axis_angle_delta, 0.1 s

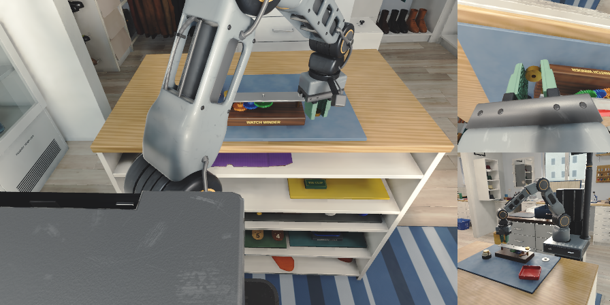R 406 -289 75, 0 0 -100, -32 95 0, 24. Base. Camera -208 -115 503, 73 7 -68, 5 -100 -5

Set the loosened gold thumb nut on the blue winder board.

position: -0.6 -0.2 -3.5; rotation: 0.00 0.00 -1.00 9.4; gripper: 1.4
